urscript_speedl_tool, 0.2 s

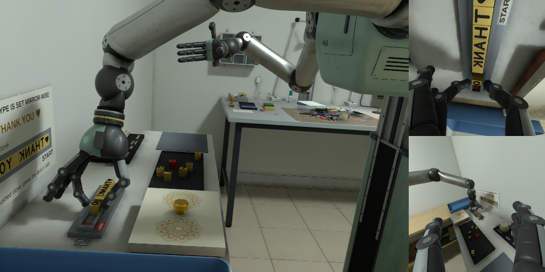R -11 28 1111, -44 7 -89, -88 12 45, 126, tips 0 -75 145, 23 74 147, 0 74 147, -23 74 147. L -192 309 583, -7 94 -35, 100 8 0, 22, tips 0 21 144, 23 -83 143, 0 -19 146, -23 -82 143. Base. Camera 1152, 2 27 96, 100 -7 0

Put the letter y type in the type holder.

speedl(in_tool([0.000, 0.000, 0.000, 0.00, 0.00, 0.00]), a=5) # right
rq_move(0) # right
set_thumb([0.000, 0.000, 0.000]) # right
set_index([0.000, 0.000, 0.000]) # right
set_middle([0.000, 0.000, 0.000]) # right
set_ring([0.000, 0.000, 0.000]) # right
speedl(in_tool([-0.008, 0.006, -0.062, 0.02, 0.00, 0.06]), a=5) # left
rq_move(209) # left
set_thumb([0.000, 0.000, 0.000]) # left
set_index([0.000, -0.051, -0.034]) # left
set_middle([0.000, -0.005, 0.003]) # left
set_ring([0.000, -0.049, -0.029]) # left
set_base([0.000, 0.000, 0.00])
